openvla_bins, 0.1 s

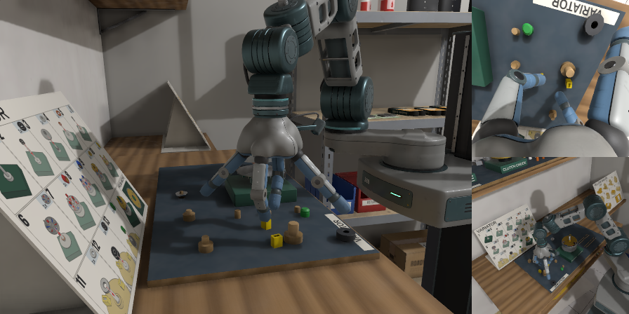R 59 86 610, 2 97 23, -38 22 -90, 33, tips 0 -26 157, 124 0 138, 0 26 158, -124 0 138. Base. Camera 1154, -2 -97 -24

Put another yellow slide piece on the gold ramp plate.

129 129 123 127 100 122 52 128 128 128 128 128 128 128 128 128 128 128 128 128 128 128
